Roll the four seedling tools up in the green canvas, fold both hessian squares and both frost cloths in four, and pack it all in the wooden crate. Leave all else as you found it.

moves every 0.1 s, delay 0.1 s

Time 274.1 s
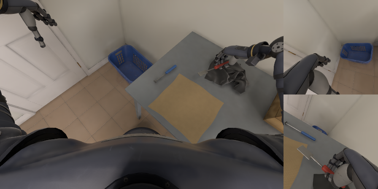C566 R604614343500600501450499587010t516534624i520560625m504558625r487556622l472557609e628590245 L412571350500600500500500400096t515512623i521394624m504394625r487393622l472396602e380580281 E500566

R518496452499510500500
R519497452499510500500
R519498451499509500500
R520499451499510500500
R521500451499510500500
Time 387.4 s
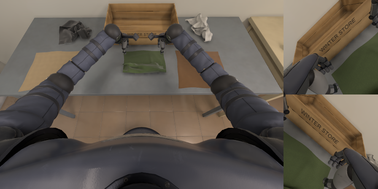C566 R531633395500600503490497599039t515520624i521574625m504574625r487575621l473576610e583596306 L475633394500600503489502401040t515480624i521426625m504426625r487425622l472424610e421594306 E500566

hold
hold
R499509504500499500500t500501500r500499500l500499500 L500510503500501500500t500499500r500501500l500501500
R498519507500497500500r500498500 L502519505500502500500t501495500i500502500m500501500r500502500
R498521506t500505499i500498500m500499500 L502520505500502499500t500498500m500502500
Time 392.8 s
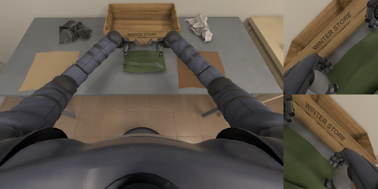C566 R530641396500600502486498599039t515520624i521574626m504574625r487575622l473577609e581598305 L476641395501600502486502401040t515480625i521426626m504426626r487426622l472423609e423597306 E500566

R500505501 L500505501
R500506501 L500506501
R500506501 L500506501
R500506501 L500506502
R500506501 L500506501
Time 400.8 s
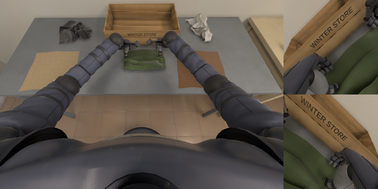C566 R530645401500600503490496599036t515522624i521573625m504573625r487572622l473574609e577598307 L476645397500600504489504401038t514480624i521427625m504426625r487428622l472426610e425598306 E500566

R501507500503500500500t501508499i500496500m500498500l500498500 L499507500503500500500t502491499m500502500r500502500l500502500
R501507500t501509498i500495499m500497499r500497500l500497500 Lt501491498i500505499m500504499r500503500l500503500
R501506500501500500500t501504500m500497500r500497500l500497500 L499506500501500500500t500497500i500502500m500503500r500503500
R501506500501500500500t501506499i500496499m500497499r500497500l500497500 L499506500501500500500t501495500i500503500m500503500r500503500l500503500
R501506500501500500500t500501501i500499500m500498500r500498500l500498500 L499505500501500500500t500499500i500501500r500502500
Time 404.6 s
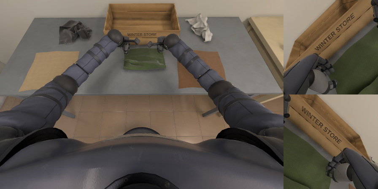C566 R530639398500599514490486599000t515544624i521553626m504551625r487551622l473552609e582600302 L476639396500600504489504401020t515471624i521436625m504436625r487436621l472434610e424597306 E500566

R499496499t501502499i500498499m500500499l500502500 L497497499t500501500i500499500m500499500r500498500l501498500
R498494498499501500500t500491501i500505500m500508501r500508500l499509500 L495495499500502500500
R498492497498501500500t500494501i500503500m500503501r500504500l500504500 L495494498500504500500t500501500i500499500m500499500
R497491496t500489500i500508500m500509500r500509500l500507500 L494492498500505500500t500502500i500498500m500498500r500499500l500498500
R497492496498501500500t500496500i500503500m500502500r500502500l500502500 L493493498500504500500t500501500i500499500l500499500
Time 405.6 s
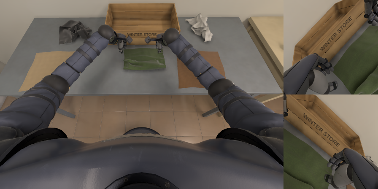C566 R527632394500600509492491599023t515528625i521566625m504566625r487567622l472568609e581599304 L470633394500600504475504403028t515475625i521432625m504432625r487431622l473429610e415594304 E500566

R495495494499501500500t500499500i500501500m500501500r500501500l501501500 L493495496500505500500t500501500i500499500m500499500r500499500
R495497493498501500500t500491500i500508500m500508500r500509500l500509500 L492495496500505500500t500503500i500497500m500497500r500497500l500497500
R495498493t500499500i500501500m500501500r500501500l500501500 L493495496500505500500t500501500i500499500m500499500r500499500l500499500
R495499493t500492500i500508500m500508500r500508500l500508500 L493496496500505500500t500503500i500497500m500497500r500497500l500497500
R495500493499501500500t500499500i499500500m500501500r500500499l500500499 L492496496500505500500t500501500i500499500m500499500r500499500l500499500
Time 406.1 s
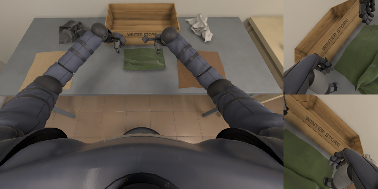C566 R525630390500600507493493599035t515522625i521572625m504572625r487572622l472574610e581599304 L466630392500600504466504406033t515477624i521429625m504429625r487428622l473427610e411593303 E500566

R494500493t500491500i500508500m500508500r500508500l500508500 L492496495499505500500t500503500i500497500m500497500r500497500l500497500
R494500492499501500500t501499500i500500499m500501500r500501500l500503500 L492496494499506500500t500501500i500499500m500499500r500499500l500499500
R493500491t501492500i500508500m500508500r500508500l500508500 L493496494500506500500t500503500i500497500m500497500r500497500l500497500
R493500490499500500500t500499500i500501500m500501500r500501500l500502500 L492496493500506500500t500501500i500499500m500499500r500499500l500499500
R492500490499500500500t500492500i500509500m500508500r500508500l500507500 L492496492500506500500t500504500i500497500m500497500r500497500l500497500
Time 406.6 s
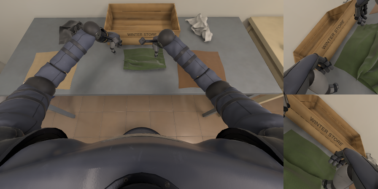C566 R521630386500600506495494600051t515514625i521580625m504580625r487581622l472584610e579601303 L462628389500600504456503410040t515480624i521425626m504425625r487425622l473423610e406591301 E500566

R492500490499501500500t500499500i500501500m500501500r500501500 L491496492500506501500t500502500i500499500m500499500r500499500l500499500
R492500489t500491500i500508500m500508500r500508500l501505499 L492497492500507500500t500504500i500497500m500497500r500497500l500497500
R492500489t500498500i500501500m500501500r500502500 L492497492500507500500t500501500i500499500m500499500r500499500l500499500
R491500488499501500500t500491500i500509500m500509500r500509500l500506498 L492497491500506500500t500503500i500497500m500497500r500497500l500497500
R490500488t500497500i500502500m500502500r500502500l500501500 L492497490500506500500t500501500i500499500m500499500r500499500l500499499
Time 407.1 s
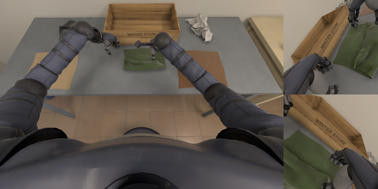C566 R516630379500600504496496600067t515506625i521588626m504588626r487588622l473592608e577603301 L457626384500600504444503417047t515484624i521422626m504422625r487422622l472420610e399590297 E500566

R491500488t500490500i500510500m500510500r500510500l499507497 L493498491499507500500t500503500i500497500m500497500r500497500l500497499
R492500489t500496500i500503500m500503500r500503500l500502499 L493498492499506500500t500501500i500499500m500499500r500499500l500499500
R493500491t500493500i500507500m500508500r500507499l500506497 L494498493500505500500t500503500i500498500m500498500r500497500l500497500
R495500494 L495499494500504501500
R497500496499501500500t500497499 Ll500499500
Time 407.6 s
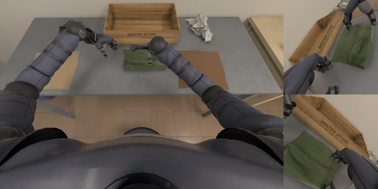C566 R512630374500600504496496600086t515496625i521597626m504597626r487597622l472598606e576605300 L454625380500600504436503423052t514487624i521420626m504420625r487419622l472417609e395588294 E500566

Rl500501500 Li500499500
R500500500500500500500l500499501 L500500500
Rl500500501
hold
R500503500e503498501
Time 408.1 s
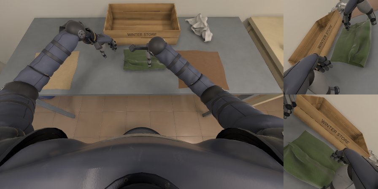C566 R512630373500600504497496600090t515494624i521599626m504600626r487599621l472598605e575605300 L453625379500600504435503424054t514488624i521419626m504419625r487418622l472416609e394588294 E500566

R500509500
R500515500499500500500
R500520500
R499521500499500500500
R499520499
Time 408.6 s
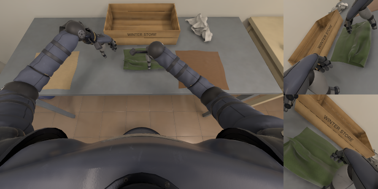C566 R512637373500600502497498600090t515494624i521599626m504600626r487599621l472598606e575606299 L453625379500600504436502424054t514488624i521419626m504419625r487418622l472416609e394588294 E500566

R500515499499500500500
R500511500
R500507500
hold
hold
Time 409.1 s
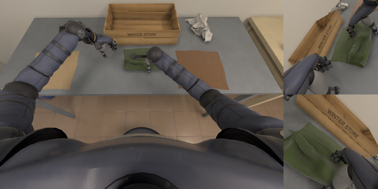C566 R511644373500600501497499600090t515494624i521599626m504600626r487599621l472598606e575608297 L453625379500600504436502424054t514488624i521419626m504419625r487418622l472416609e394588294 E500566

Rt500503500m500499499r501497500l500498501
Rt500511500i500491499m500491499r500489500l500491504
Rt500513500i500489500m500488500r500487500l500489503
Rt500512500i500490499m500488500r500487500l500489502
Rt500512500i500488500m500488500r500487500l500488500
Rt500512500i500488500m500488500r500488500l500488500
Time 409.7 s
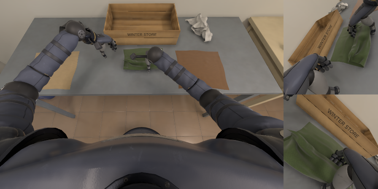C566 R512644373500600501497499600062t515509624i521587625m504586625r487583621l473584609e575608297 L453625379500600504436502424054t514488624i521419626m504419625r487418622l472416609e394588294 E500566

Rt500510500i500488500m500488500r500489500l500490500
Rt500510500i500489500m500489500r500495500l500495500
Rt500504500i500498500m501500500r500496500l500499500
Rt500513498i500495499m501498499r500496500l500499500
Rt501521496i500490498m500495498r500495500l500498500
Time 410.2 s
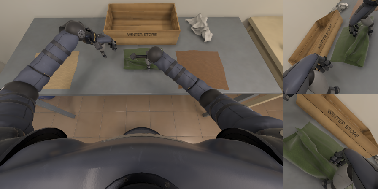C566 R512644373500600501497499600044t515515625i521575626m504575626r487574622l472573609e575608297 L453625379500600504436502424054t514488624i521419626m504419625r487418622l472416609e394588294 E500566

hold
Rr501496499l500498500
Rt500520496
hold
hold
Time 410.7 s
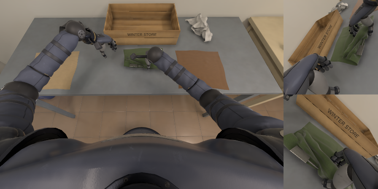C566 R512644373500600501497499600041t516517625i521574625m504573625r487573622l472570609e575608297 L453625379500600504436502424054t514488624i521419626m504419625r487418622l472416609e394588294 E500566

Ri499489498m500495499r500497499
hold
Rl500499500
Ri500489498r500498500
hold
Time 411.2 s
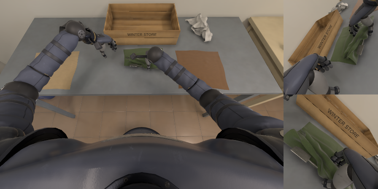C566 R512644373500600501497499600041t517517625i520574625m503573625r487573622l472570609e575608297 L453625379500600504436502424054t514488624i521419626m504419625r487418622l472416609e394588294 E500566

hold
hold
Rr501497499
hold
hold
